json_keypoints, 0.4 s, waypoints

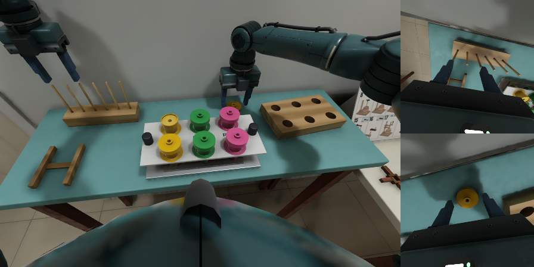R 575 -116 29, 0 0 -100, 12 -99 0, 68. L 521 370 160, 0 1 -100, 10 -99 -1, 62. Base. Head 0 50. Camera 106 0 421, 64 0 -77, 0 -100 0
{"right": {"points": [575.3, -115.5, 148.6, 570.0, -72.4, 28.5, 580.5, -159.4, 28.8]}, "left": {"points": [520.2, 369.2, 279.9, 524.7, 329.1, 159.7, 516.4, 410.7, 160.1]}, "base": [0.0, 0.0, 0.000], "head": [0.002, 0.873]}

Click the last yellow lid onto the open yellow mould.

{"right": {"points": [576.1, -115.6, 134.7, 570.0, -72.2, 14.7, 580.7, -159.2, 14.7]}, "left": {"points": [520.3, 369.0, 280.5, 524.8, 328.9, 160.3, 516.4, 410.5, 160.8]}}
